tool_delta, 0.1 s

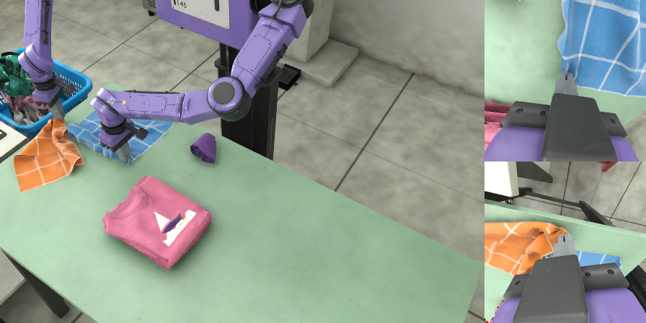R -592 994 1050, 0 100 0, 19 0 98, 2. L -358 1012 886, 0 100 0, 54 0 84, 2. Base. Camera 1835, 0 76 65, 100 0 0

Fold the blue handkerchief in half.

R500498496500500499498 L500499500500500500498
